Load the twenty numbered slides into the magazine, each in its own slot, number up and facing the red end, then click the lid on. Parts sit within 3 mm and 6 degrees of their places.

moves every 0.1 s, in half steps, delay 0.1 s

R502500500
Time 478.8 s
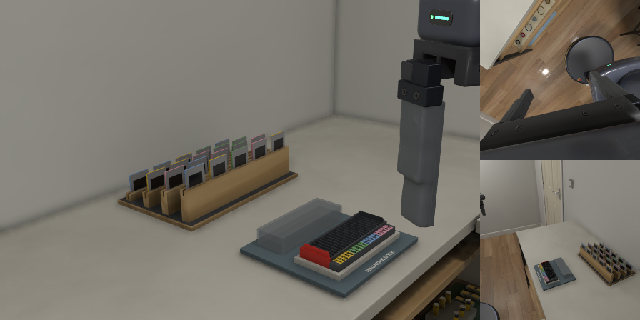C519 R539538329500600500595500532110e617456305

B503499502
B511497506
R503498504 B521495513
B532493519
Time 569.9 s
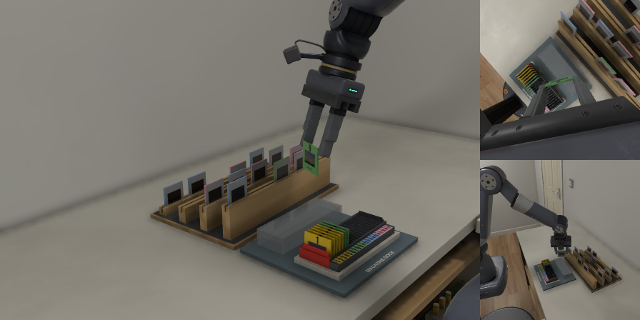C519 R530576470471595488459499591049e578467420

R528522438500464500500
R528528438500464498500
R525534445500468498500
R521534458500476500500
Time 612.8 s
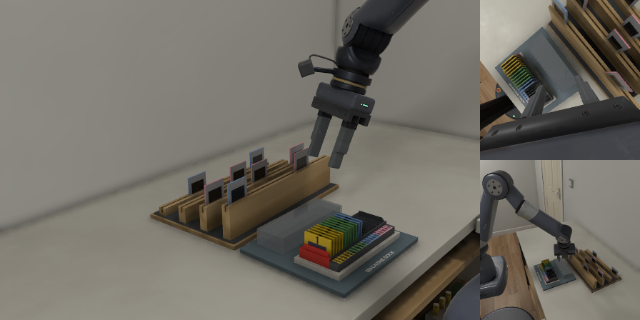C519 R533582481467594489461497592056e579471429

R468490581501538506500
R467492579501538506500
R469496579501538506500
R471498578501538504500
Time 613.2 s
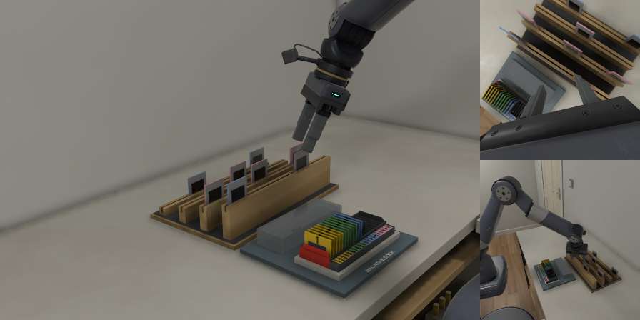C519 R526581499461592499489496599056e576477435

R470500581501540504500
R469502579501540506500
R469504579501538506500
R471506578501538506500
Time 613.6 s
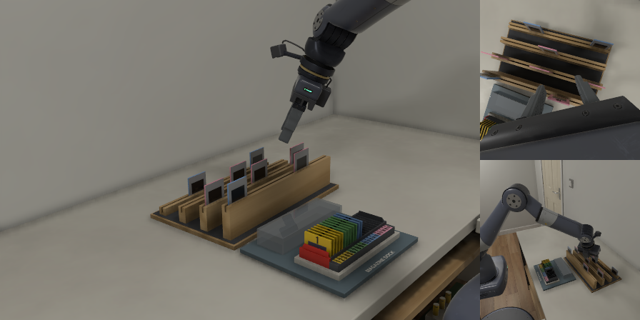C519 R520581515459591509515497599056e573484443

R472510580501538506500
R472514580501538506500
R472520580501538504500
R475524574501536504500
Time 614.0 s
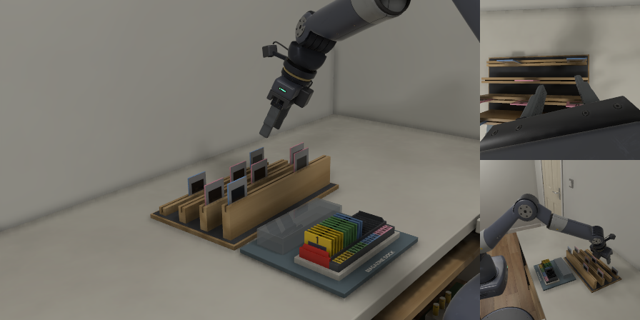C519 R514584532460589520542498591056e568495450

R477528563501532504500
R484530548501524504500
R491530528502514502500
R496520513502508502500
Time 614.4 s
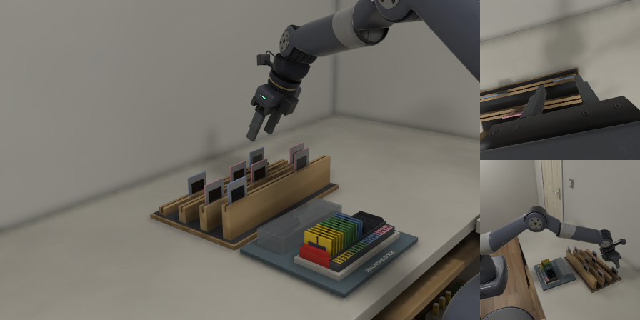C519 R508591547464589529563500578056e564509457

R499508504
hold
hold
hold
hold
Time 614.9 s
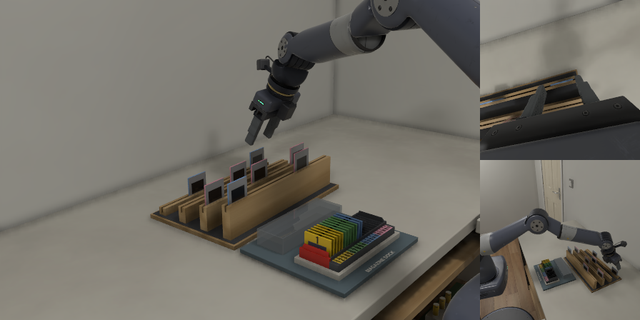C519 R508593548464588531565500576056e563512458

R502514498500498500500
R502532498
R502542500
R502538500
R502526498
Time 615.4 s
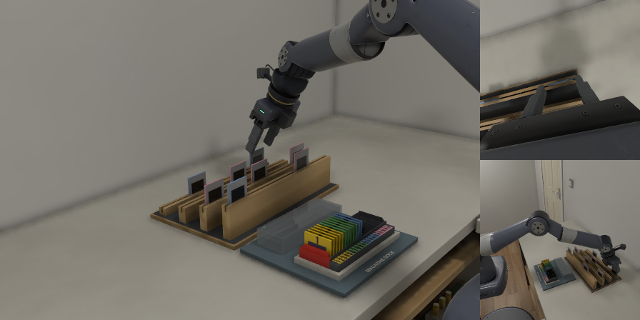C519 R508599548464588530564500577056e563515459

R502512498
R502502498
hold
hold
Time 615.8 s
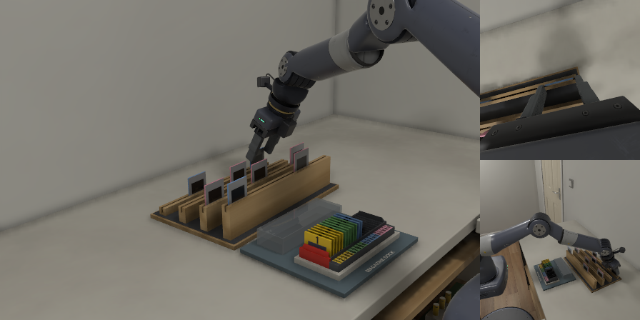C519 R508603548464588530564500577056e562517460

R500498500500500500488
hold
R502498498
hold
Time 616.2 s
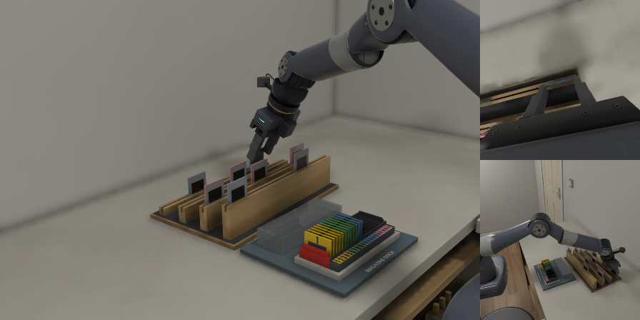C519 R508603548464588530564500577049e562517460

hold
R502496500
R502490500
R502472498
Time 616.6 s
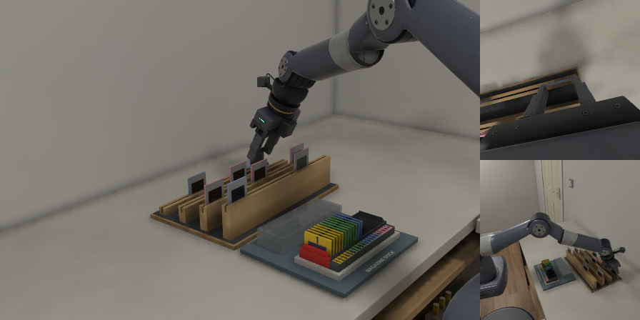C519 R508602548464588530564500577049e562517460

R501456496500498500500
R506438487500494500500
R510426476500488500500
R518424454500478500500
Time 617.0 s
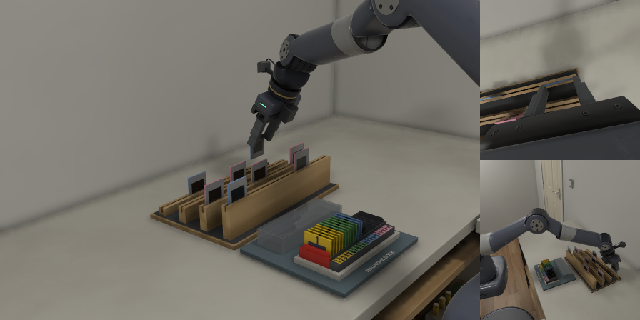C519 R509592546463588529562500579049e563511458

R525434437500470500500
R529444426500466500500
R531458423498464500500
R529468424498464500500
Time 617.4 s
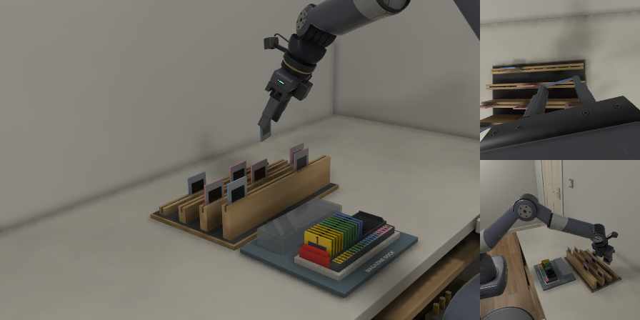C519 R514579533457588521543499590049e569495450

R529476424498462500500
R531482423500462500500
R533486423500464500500
R533488423500464500500
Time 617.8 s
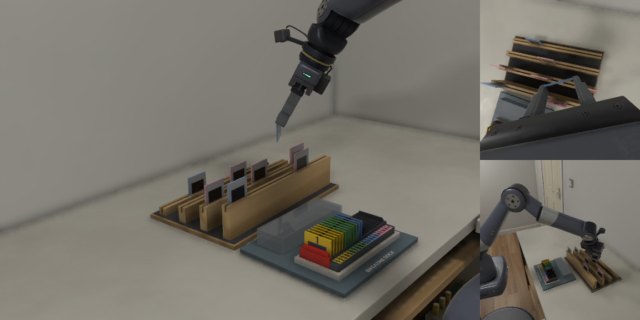C519 R520574517453588509517499599049e575484443

R531492423498464500500
R531496423498464500500
R533498425500464498500
R533500425500464498500
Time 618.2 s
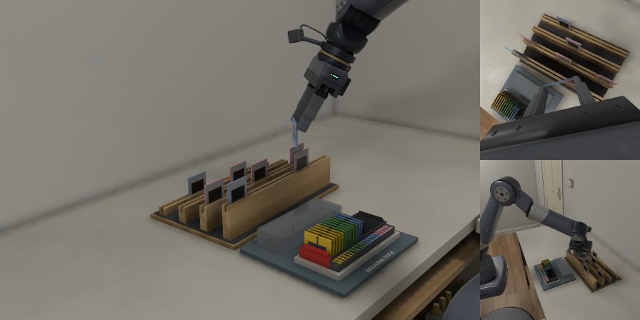C519 R527573500453588496490499600049e579477436

R533504423498462500500
R533508423498462500500
R531510425500464500500
R531512425500464500500
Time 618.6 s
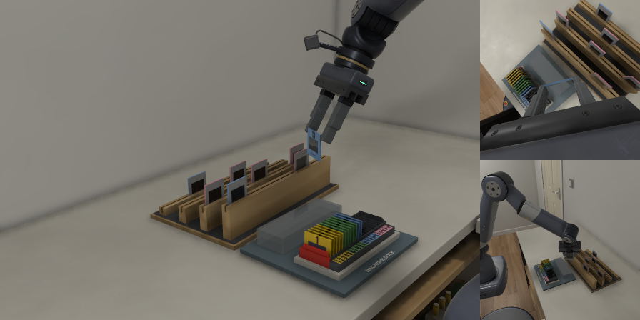C519 R533574484456588483463499593049e582472431

R533516425500464500500
R536524427500464498500
R534530427498466498500
R529536436498470500500
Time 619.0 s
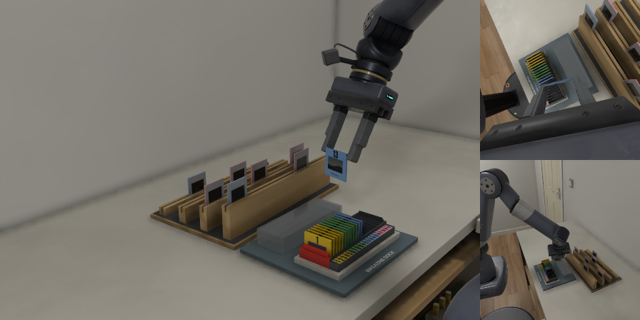C519 R540579468462588472440499580049e583469427

R523542449500474500500
R515540469500484500500
R507530484500494500500
R505516495500498500500
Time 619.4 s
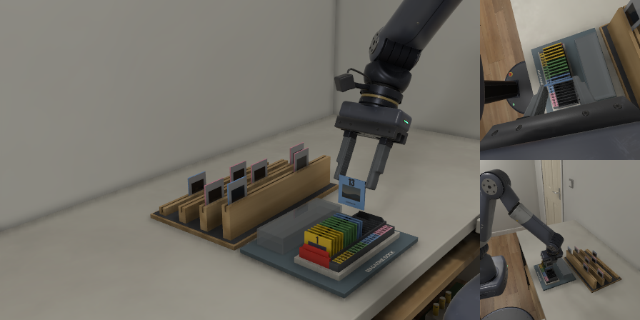C519 R544587459467588466428500569049e582470428

R502504498
hold
hold
R500514500
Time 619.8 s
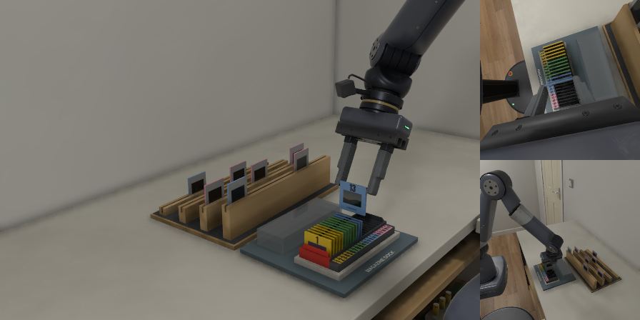C519 R545589458467588466428500569049e582471429

R500530500500500502500
R500538500
R502536500
R502534500
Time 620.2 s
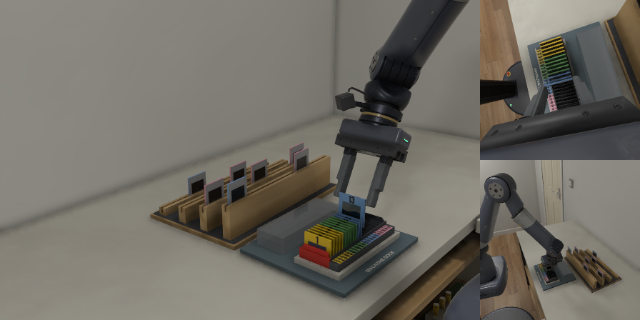C519 R544594458467588466427499569049e581473433

R500532500
R500530500
R500526500
R500514500
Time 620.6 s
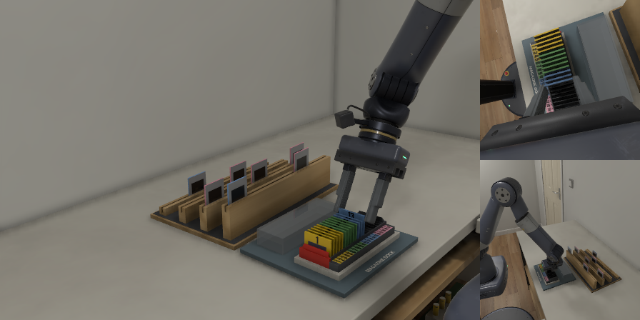C519 R544602459467588466427499569049e579477437

hold
hold
R500500500502502500510
R500500500502502500507
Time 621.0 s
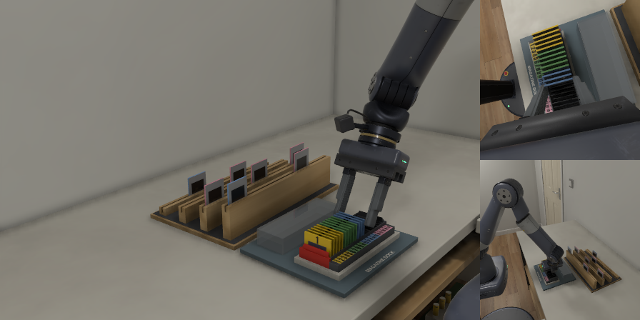C519 R544603459467588466428499569050e579478439

R502500498500500502500
hold
R502490500500500500500
R500472500
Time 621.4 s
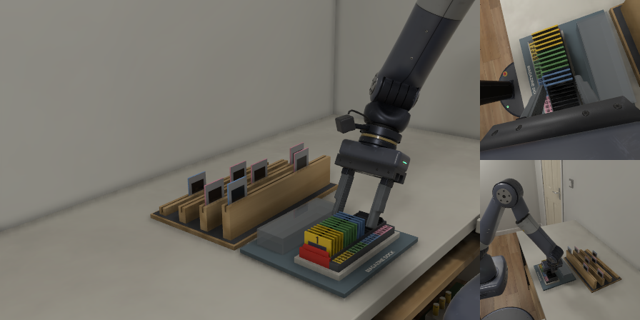C519 R544603459466588466428499569056e579478439

R493456505500504500500
R476446514500514498500
R460450527499524496500
R448460538499532496500
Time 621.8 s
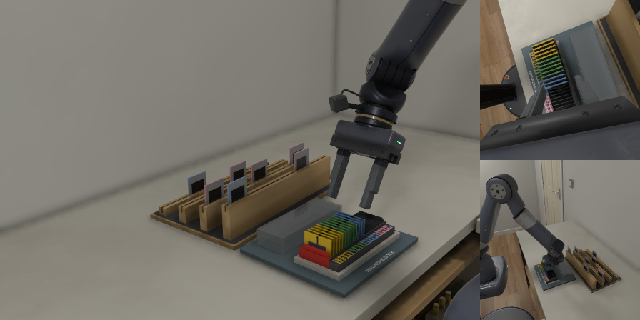C519 R541594461465588469433500574056e580474433

R441470543501538496500
R439478545501538496500
R437482546499538496500
R441486545499538496500
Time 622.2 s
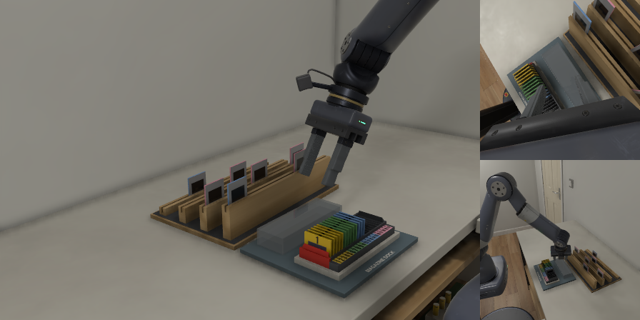C519 R528588470461590479455502590056e577473430

R441486545501538496500
R441488543501538496500
R441492543501538496500
R441494545501538496500
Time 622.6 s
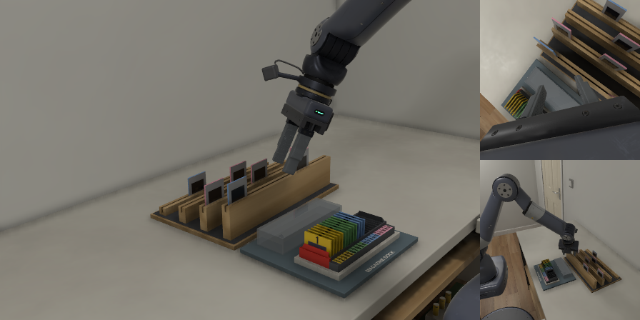C519 R515585480460591490483503598056e571475431

R441494545501538496500
R443496545499538496500
R443498545499538496500
R443500543501538496500
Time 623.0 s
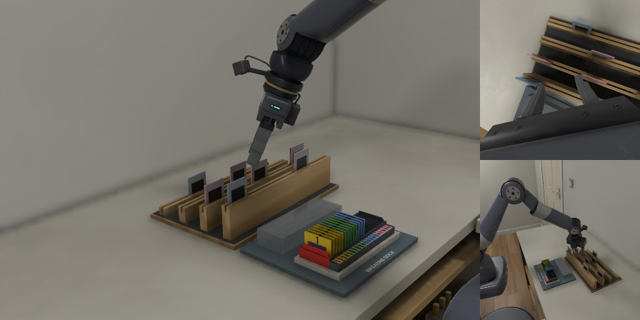C519 R503584489462592500508503600056e564480433

R443500543501538494500
R443504545501540494500
R443508545501538496500
R443512545501538496500
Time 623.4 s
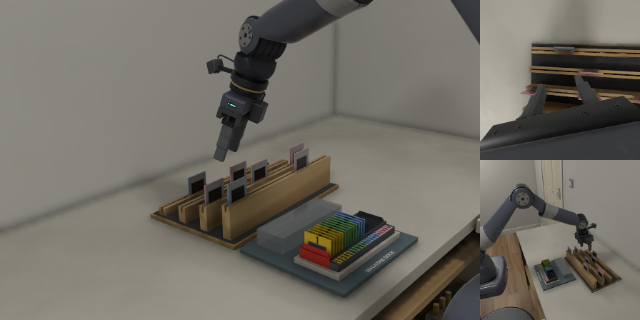C519 R489585500468594511539502592056e556488436

R448516540501536496500
R455522534502532498500
R466524524502524500500
R480526516500514500500
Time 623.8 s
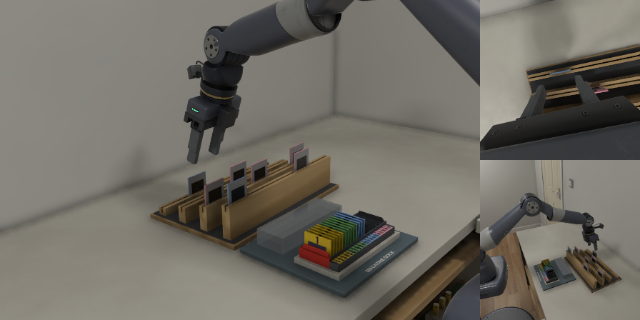C519 R478590508475595519561500579056e546500440

R491518508500508500500
R498508502
hold
hold
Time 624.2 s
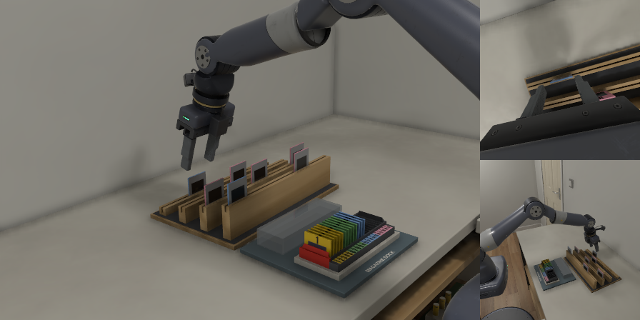C519 R476593510476595520565500576056e543505441

hold
R504516499
R504534501502498500500
R502542502
R502538500
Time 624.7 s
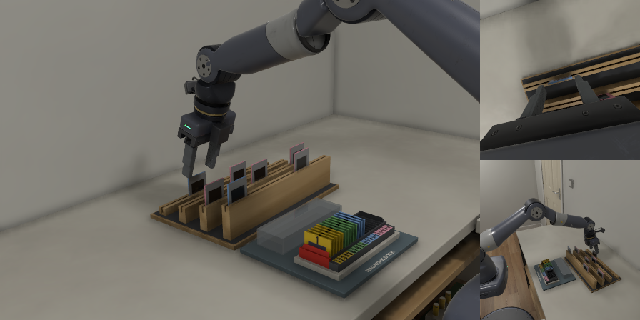C519 R476598510476595520564499577056e543507442

R502526498
R502512500
hold
hold
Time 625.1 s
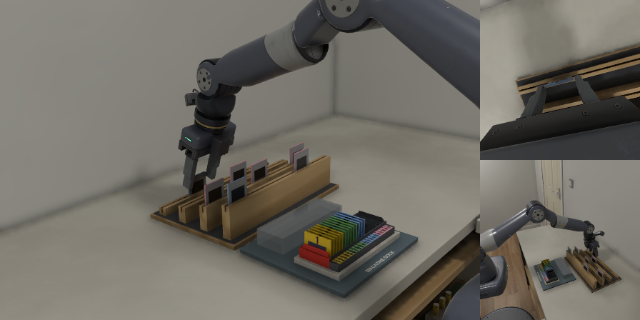C519 R476603510476595521564499577056e542510443

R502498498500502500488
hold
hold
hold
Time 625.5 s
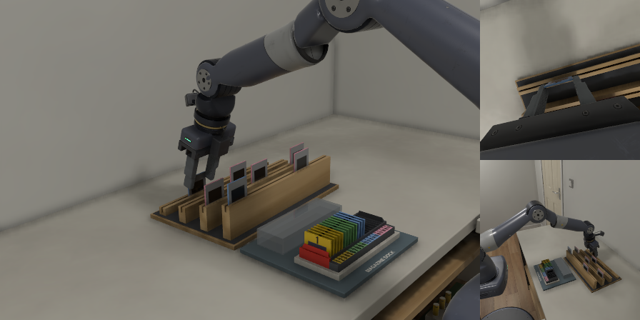C519 R476603510477595521565499576049e542510443

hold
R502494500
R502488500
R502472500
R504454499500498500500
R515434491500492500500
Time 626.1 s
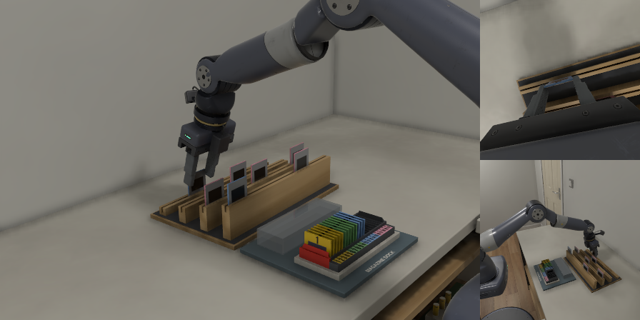C519 R476601510477595521565499576049e542509442

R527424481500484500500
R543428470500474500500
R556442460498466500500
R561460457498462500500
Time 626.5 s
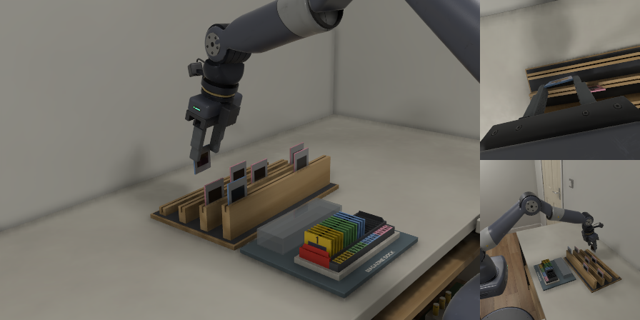C519 R481586507474595518555499583050e548496438

R561472455500462498500
R563482454500462498500
R563488454498462500500
R563492456498462500500
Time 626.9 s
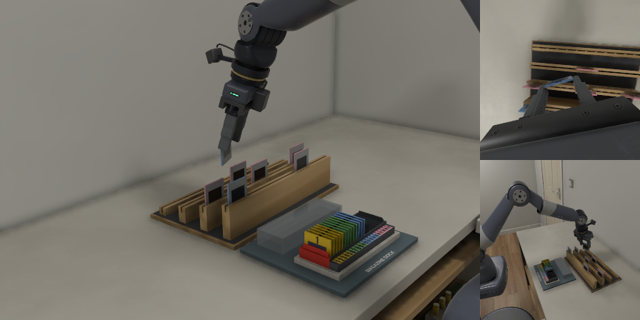C519 R494579497470595510530499596049e558483433

R563494456500462500500
R565498454500462500500
R565502454500460498500
R563504454500462498500
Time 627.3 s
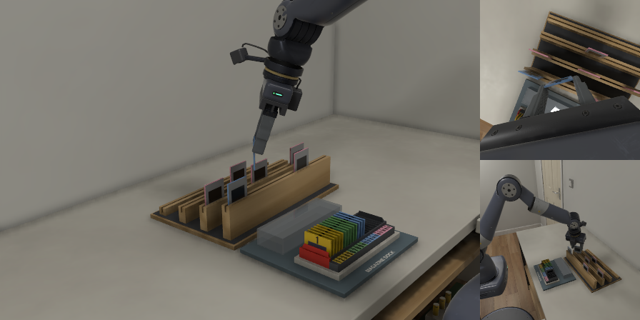C519 R507579487468595501501499600049e567476429

R563506454498462500500
R563508456498462500500
R565510456500460500500
R565512454500462498500
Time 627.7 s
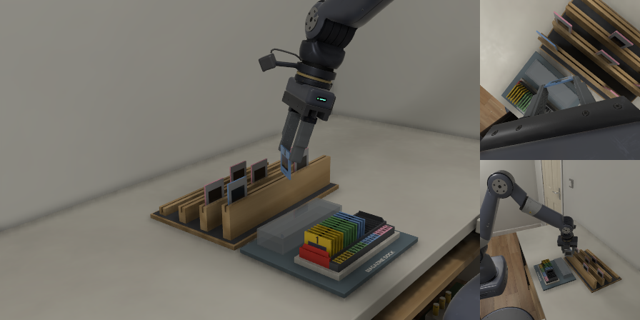C519 R519580479469595493476499597049e573471426

R565514454500462498500
R563516456500462500500
R563518456500462500500
R556520462500466500500
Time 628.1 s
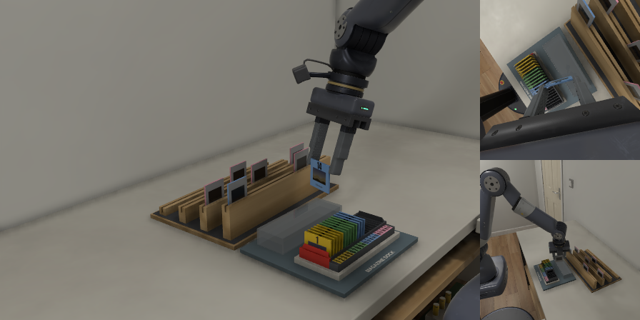C519 R535584468473595484446499584049e578469424

R547520467500472498500
R536518475500480498500
R523514484500486500500
R511508494
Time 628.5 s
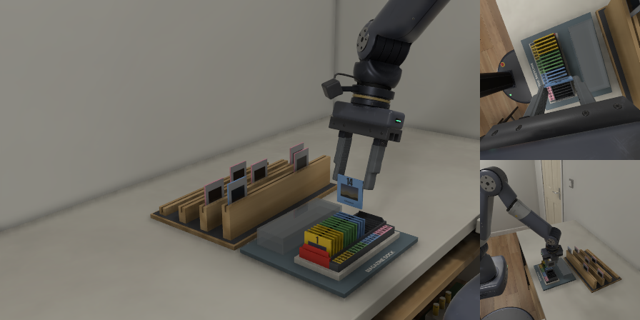C519 R545588461478595479430499571049e581468423

hold
R502500500
hold
R502502498
R500514500
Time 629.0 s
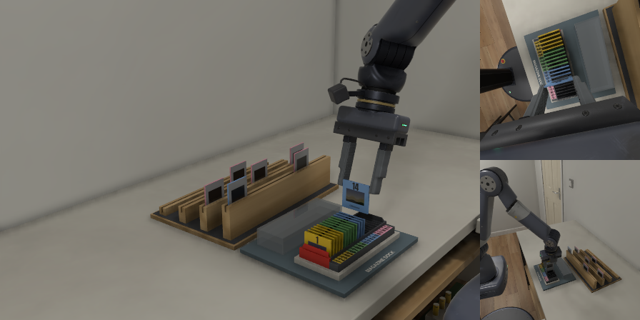C519 R546589460478595478428499569049e581468424

R500528500
R500536500
R500538500
R500536500
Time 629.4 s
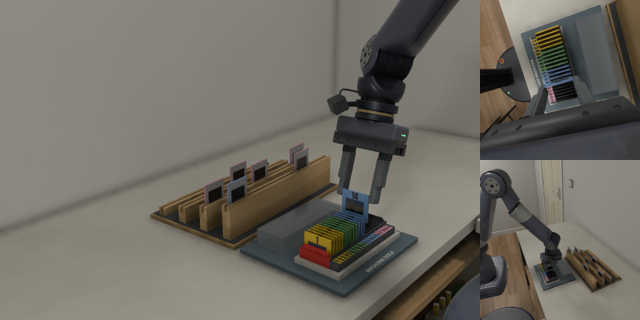C519 R546594460478595478428499569049e579470427

R500532500500500500500
R500528500
R502524500
R502514500
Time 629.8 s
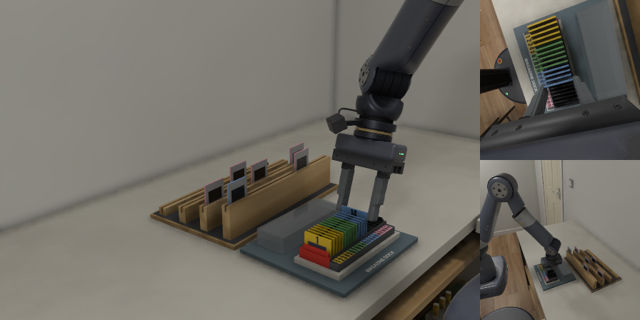C519 R546602460479595478428500569049e577474432

hold
hold
R500502498500500500510
R500502498500500500507
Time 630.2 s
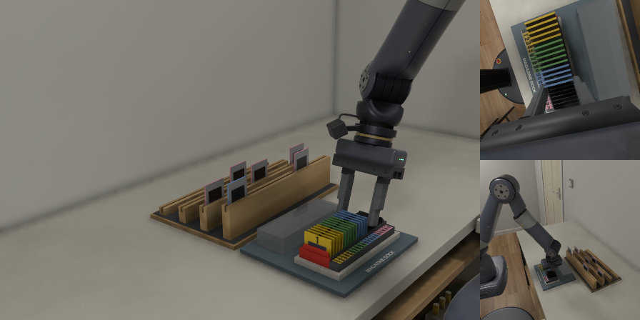C519 R546603460478595478428499569049e576475434

hold
R502498500
R502488500
R502470500
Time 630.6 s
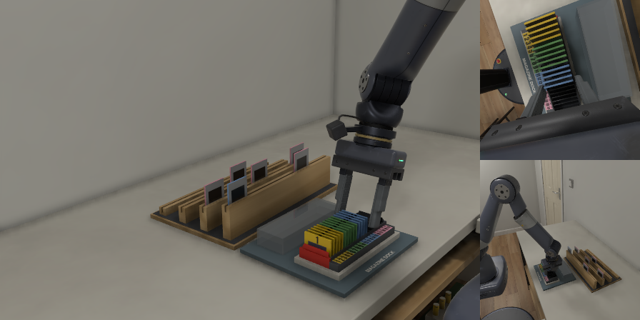C519 R546604460478595478428500569056e576475434

R494454501500506498500
R484446503499514496500
R472448505501524494500
R465458506501532494500
